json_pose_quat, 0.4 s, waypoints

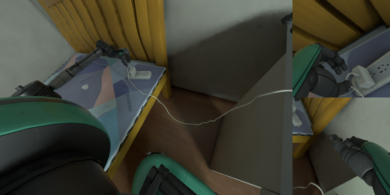R 500 -61 857, 14 17 -98, 64 74 22, 23, tips 68 88 86, 31 122 114, 5 130 121, -20 123 115, -44 104 100. L 573 600 619, -2 18 -98, -94 -33 -4, 19, tips 16 -30 124, 24 -64 125, 6 -64 125, -10 -40 66, -22 -39 60. Base. Head 39 35. Camera 262 55 1009, 29 52 -81, 56 -77 -29
{"right": {"position": [0.500, -0.061, 0.857], "rotation": [0.036, 0.348, 0.931, 0.104], "gripper": 0.023, "thumb": [0.068, 0.088, 0.086], "index": [0.031, 0.122, 0.114], "middle": [0.005, 0.130, 0.121], "ring": [-0.020, 0.123, 0.115], "little": [-0.044, 0.104, 0.100]}, "left": {"position": [0.573, 0.600, 0.619], "rotation": [0.066, -0.814, 0.574, 0.060], "gripper": 0.019, "thumb": [0.016, -0.030, 0.124], "index": [0.024, -0.064, 0.125], "middle": [0.006, -0.064, 0.125], "ring": [-0.010, -0.040, 0.066], "little": [-0.022, -0.039, 0.060]}, "base": [0.000, 0.000, 0.000], "head": [0.684, 0.618]}

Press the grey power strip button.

{"right": {"position": [0.501, -0.061, 0.856], "rotation": [0.036, 0.348, 0.931, 0.103], "thumb": [0.069, 0.088, 0.086], "middle": [0.005, 0.131, 0.121]}, "left": {"position": [0.552, 0.604, 0.629], "rotation": [0.110, -0.793, 0.599, -0.013], "gripper": 0.020, "thumb": [0.015, -0.029, 0.124], "ring": [-0.010, -0.040, 0.065], "little": [-0.021, -0.039, 0.060]}}
